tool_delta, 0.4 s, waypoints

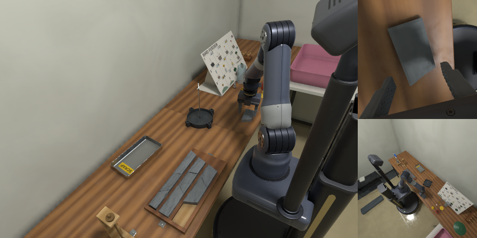R 298 811 974, -1 100 -1, 90 0 -44, 70. Base. Camera 866, -6 64 76, 100 10 0

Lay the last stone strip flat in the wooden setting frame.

R521503520500501499500 B500500500
